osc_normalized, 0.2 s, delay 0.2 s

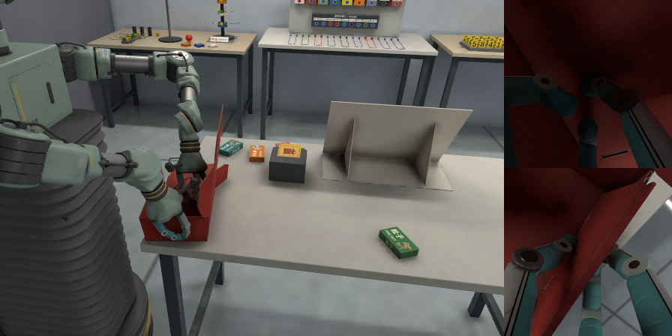R 512 -126 813, 25 23 -94, 20 -96 -18, 11, tips 0 -19 151, 4 9 149, -5 9 149. L 497 36 796, 11 -38 -92, -99 -11 -8, 10, tips 0 -1 145, 16 -9 108, -17 -10 109. Base. Camera 808 -880 1469, -12 86 -50, 99 15 1

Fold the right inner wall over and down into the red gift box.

[0.003, -0.006, 0.016, 0.060, 0.004, 0.019, 0.23, 0.000, 0.000, 0.000, 0.000, 0.000, 0.000, 0.000, 0.000, 0.000, 0.000, 0.000, 0.000, 0.000, 0.000, 0.000, 0.59, 0.000, 0.000, 0.000, 0.000, 0.000, 0.000, 0.000, 0.000, 0.000, 0.000, 0.000, 0.000]
